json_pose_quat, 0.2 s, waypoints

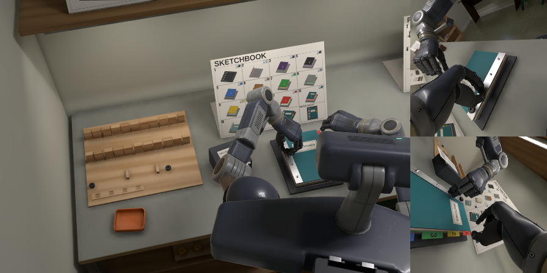R 659 27 96, 38 41 -83, 4 89 45, 9, tips 15 30 124, 15 64 126, 6 44 74, -10 40 66, -21 39 60. L 578 155 63, 0 0 -100, 15 99 0, 13, tips 15 -33 124, 24 -61 126, 7 -60 125, -10 -43 56, -22 -42 51. Base. Camera -494 141 1422, 61 18 -77, 23 -97 -4
{"right": {"position": [0.659, 0.027, 0.096], "rotation": [0.184, 0.064, 0.954, 0.226], "gripper": 0.009, "thumb": [0.015, 0.030, 0.124], "index": [0.015, 0.064, 0.126], "middle": [0.006, 0.044, 0.074], "ring": [-0.010, 0.040, 0.066], "little": [-0.021, 0.039, 0.060]}, "left": {"position": [0.578, 0.155, 0.063], "rotation": [0.002, 0.076, 0.997, -0.002], "gripper": 0.013, "thumb": [0.015, -0.033, 0.124], "index": [0.024, -0.061, 0.126], "middle": [0.007, -0.060, 0.125], "ring": [-0.010, -0.043, 0.056], "little": [-0.022, -0.042, 0.051]}, "base": [0.000, 0.000, 0.000]}

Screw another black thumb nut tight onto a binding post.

{"right": {"position": [0.659, 0.027, 0.097], "rotation": [0.183, 0.066, 0.955, 0.226], "index": [0.016, 0.064, 0.126], "middle": [0.006, 0.044, 0.073], "ring": [-0.010, 0.040, 0.065]}, "left": {"position": [0.578, 0.155, 0.062], "rotation": [0.000, -0.004, 1.000, 0.000], "gripper": 0.015, "thumb": [0.015, -0.031, 0.124], "index": [0.024, -0.063, 0.126], "middle": [0.007, -0.062, 0.125], "little": [-0.021, -0.041, 0.052]}}
